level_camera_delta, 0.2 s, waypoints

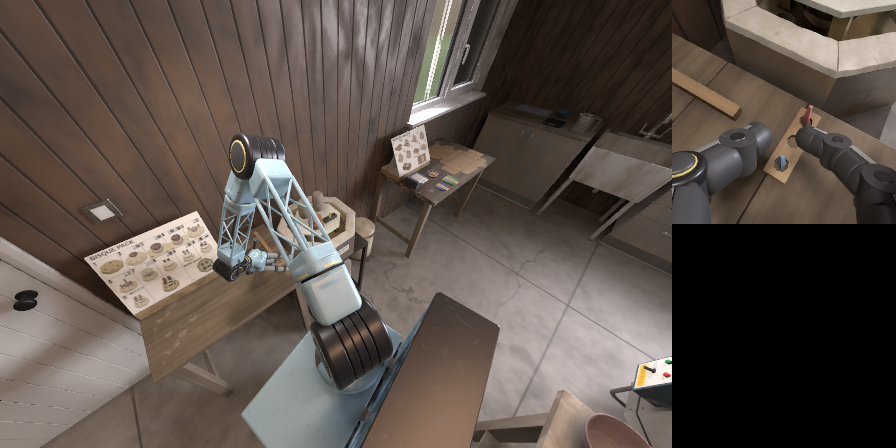R -330 906 663, 27 66 70, 93 1 -37, 19, tips 0 -22 176, 30 123 159, 0 20 179, -30 125 157. Base. Head -52 46. Camera 1032, 0 72 69, 100 0 0

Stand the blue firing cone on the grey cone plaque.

R501500504482501507499t500499500i500502498m500500500r500500500 B500500500
